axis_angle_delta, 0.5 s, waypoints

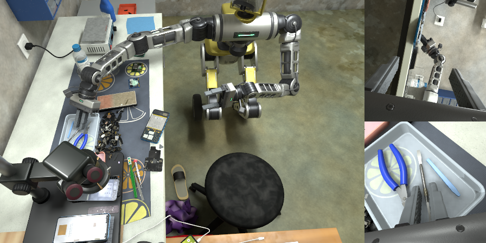R 506 -739 18, 60 -35 -72, -50 -87 0, 14. L 415 -214 26, 27 -96 3, 0 4 100, 80. Camera 1119 -350 858, -59 3 -81, 6 100 -1

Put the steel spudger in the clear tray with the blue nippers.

right position: -3.2 1.9 6.9; rotation: -0.45 -0.89 0.01 3.8; gripper: 4.8
